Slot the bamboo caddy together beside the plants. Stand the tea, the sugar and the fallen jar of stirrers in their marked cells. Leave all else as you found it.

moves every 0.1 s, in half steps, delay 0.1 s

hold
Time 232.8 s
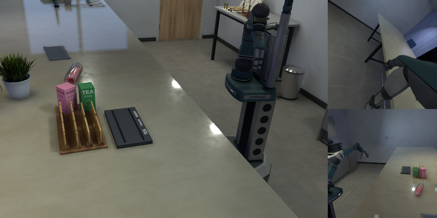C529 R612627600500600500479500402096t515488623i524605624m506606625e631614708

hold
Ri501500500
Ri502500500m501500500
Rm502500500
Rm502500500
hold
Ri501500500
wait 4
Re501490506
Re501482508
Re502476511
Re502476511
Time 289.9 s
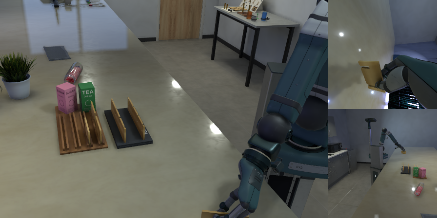C529 R541641382439579500496497400002t515538625i524555625m506554625e610534458

R503498502500498500500 B443497566
B438496573
B436496573
B437496571
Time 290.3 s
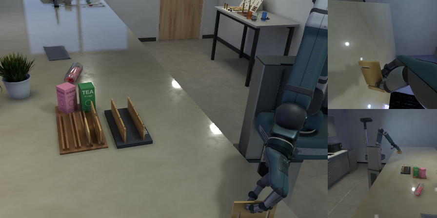C529 R562641392440579488515497401002t515538625i524555625m506554625e616534479

B442496567
B450497559
R500502497500500500500 B460498545
R498502496 B472499531
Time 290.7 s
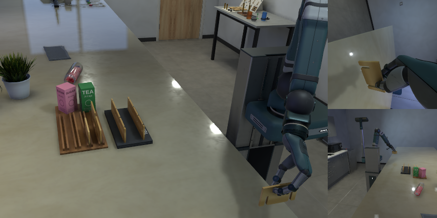C529 R581641408443579476535496406002t515538625i524555625m506554625e617534503

B485499517
B494499505
R501502496 B495499499
B490499498
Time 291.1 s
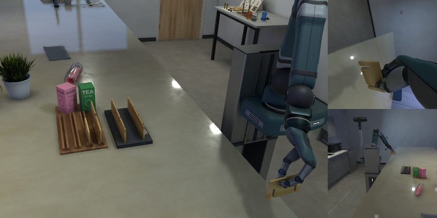C529 R586641413445579473540496408002t515538625i524555625m506554625e616534511

B483499498
B477499496
B471500494
B466500492
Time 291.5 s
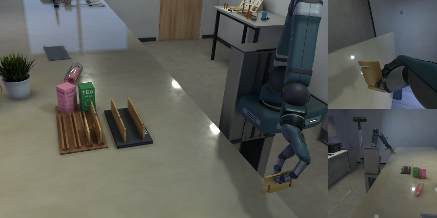C529 R583641420445579473540497408002t515538625i524555625m506554625e612534519

B461500492
B457500492
B452500490
B448500490
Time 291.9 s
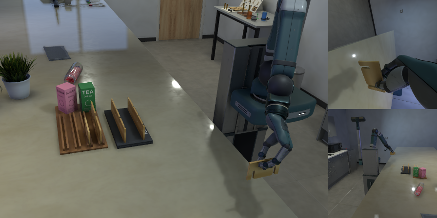C529 R576641434444579474538497408002t515538625i524555625m506554625e607534531

B443501489
B439501488
B436501489
B433501490
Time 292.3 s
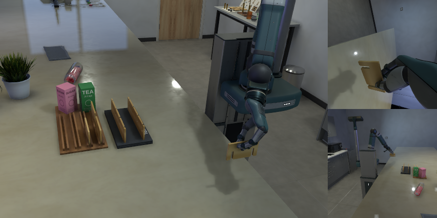C529 R565641457443579475536497407002t515538625i524555625m506554625e599534554

B431501489
B428501490
B427501490
B425501489
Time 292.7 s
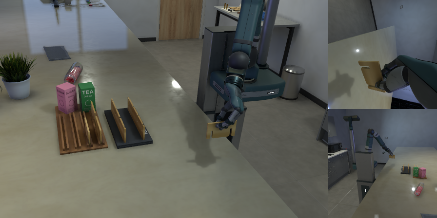C529 R551641490443579477533497406002t515538625i524555625m506554625e587534589

B424501489
B423501490
B423501490
B423501490
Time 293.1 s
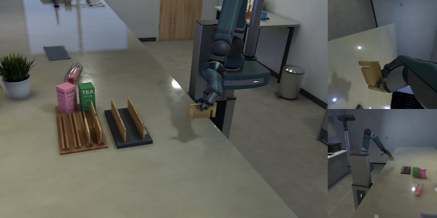C529 R539641518442579479530497405002t515538625i524555625m506554625e579534612

B424501490
B425501491
B427501491
B430501491
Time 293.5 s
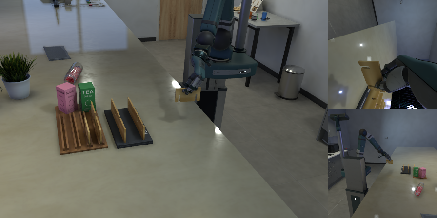C529 R528641551441579481527497404002t515538625i524555625m506554625e571534643

B432501491
B434501492
B437501492
B441501493
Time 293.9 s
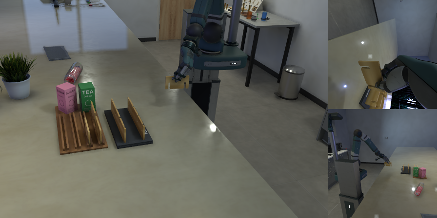C529 R517641584441579482524497403002t515538625i524555625m506554625e562534678

B445500494
B450500494
B454500493
B459501493
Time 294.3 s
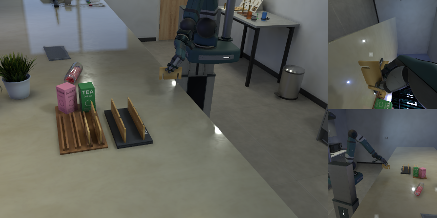C529 R511641605441579483523497403002t515538625i524555625m506554625e559534695

B463500495
B469500497
B474500498
Rt500508497m500494497 B480500497
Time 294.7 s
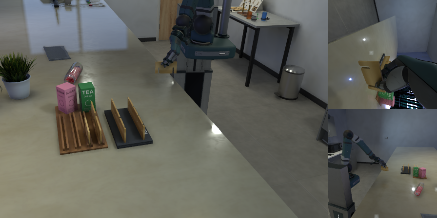C529 R507641621440579484521496402002t515538625i524555625m506554625e555534711

B485500498
B491500498
B497500498
B503500492
